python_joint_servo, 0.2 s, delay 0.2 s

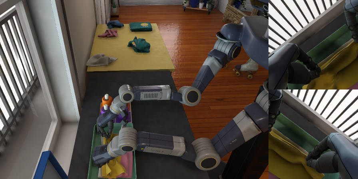R joints -33 58 40 45 -22 -59 -2, 678 18 55, -5 15 -99, 99 16 -3, 0, tips 16 41 125, 23 48 125, 7 53 126, -10 43 56, -22 42 51. L joints 5 48 -8 55 18 -68 -4, 678 159 56, -5 -15 -99, -99 14 3, 0, tips 15 -40 125, 23 -45 124, 8 -49 126, -10 -43 56, -22 -41 51. Torso joints 556. Base. Camera 579 713 848, -4 -80 -60, -100 5 0
right.servo_j([-0.573, 1.004, 0.692, 0.783, -0.389, -1.036, -0.042])
right.gripper.move(0.000)
right.move_thumb(0.016, 0.041, 0.125)
right.move_index(0.023, 0.048, 0.125)
right.move_middle(0.007, 0.053, 0.126)
right.move_ring(-0.010, 0.043, 0.056)
right.move_little(-0.022, 0.042, 0.051)
left.servo_j([0.087, 0.830, -0.138, 0.967, 0.310, -1.191, -0.077])
left.gripper.move(0.000)
left.move_thumb(0.015, -0.040, 0.125)
left.move_index(0.023, -0.045, 0.124)
left.move_middle(0.008, -0.049, 0.126)
left.move_ring(-0.010, -0.043, 0.056)
left.move_little(-0.022, -0.041, 0.051)
torso.move(0.556)
base.move(0.000, 0.000, 0.000)

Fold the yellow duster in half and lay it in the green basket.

right.servo_j([-0.538, 1.043, 0.682, 0.710, -0.400, -1.012, -0.035])
right.move_thumb(0.017, 0.062, 0.117)
right.move_index(0.021, 0.041, 0.122)
right.move_middle(0.005, 0.043, 0.121)
left.servo_j([0.081, 0.875, -0.135, 0.898, 0.315, -1.168, -0.086])
left.move_thumb(0.017, -0.061, 0.117)
left.move_index(0.021, -0.039, 0.122)
left.move_middle(0.005, -0.040, 0.121)
left.move_little(-0.021, -0.041, 0.052)
